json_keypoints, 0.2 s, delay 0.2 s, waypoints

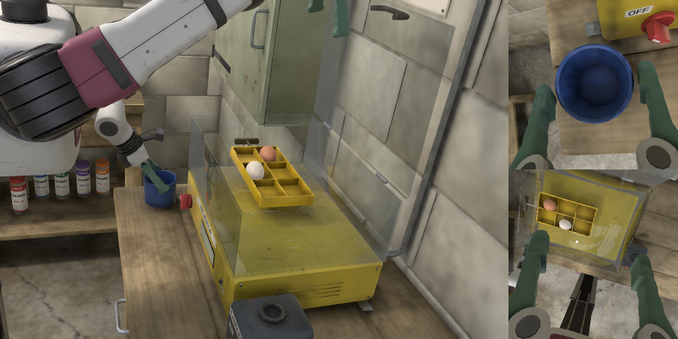R 545 17 584, 22 16 -96, 1 -99 -16, 100. L 304 367 71, 58 5 -81, 9 -100 0, 100. Camera 131 -803 737, 32 83 -46, 95 -30 12
{"right": {"points": [518.7, -2.7, 699.2, 544.2, 75.7, 593.4, 545.9, -42.7, 574.1]}, "left": {"points": [234.0, 360.2, 168.0, 308.9, 306.8, 70.3, 298.7, 426.4, 70.7]}}

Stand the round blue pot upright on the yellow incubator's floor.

{"right": {"points": [518.1, -3.7, 699.1, 543.7, 74.7, 593.3, 545.3, -43.7, 574.0]}, "left": {"points": [236.7, 361.0, 161.4, 311.6, 307.7, 63.7, 301.4, 427.2, 64.2]}}
